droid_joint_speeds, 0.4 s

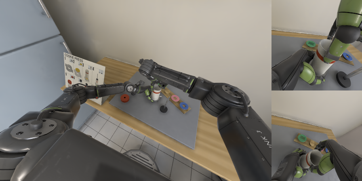R joints 84 -7 -91 69 52 -106 117, 527 59 141, 0 0 -100, 71 -71 0, 53, tips 15 11 124, 25 79 125, 7 79 125, -10 43 56, -22 42 51. L joints 50 42 -73 88 84 -22 41, 528 63 37, -13 -77 -62, -99 11 6, 67, tips 16 -5 124, 24 -85 125, 8 -91 125, -10 -42 56, -22 -42 51. Torso joints 465. Base. Camera 96 33 590, 60 25 -76, 39 -92 0

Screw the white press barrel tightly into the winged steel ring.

[0.03, 0.31, -0.05, 0.49, -0.12, 0.43, -0.57, 0.30, -0.001, -0.039, 0.000, 0.002, 0.031, 0.000, 0.000, 0.030, 0.000, 0.000, -0.006, 0.011, -0.001, -0.002, 0.002, 0.00, 0.00, 0.00, 0.00, 0.00, 0.00, 0.00, 0.45, 0.000, 0.000, 0.000, 0.000, 0.000, 0.000, 0.000, 0.000, 0.000, 0.000, 0.000, 0.000, 0.000, 0.000, 0.000, 0.000, 0.000, 0.000, 0.000]
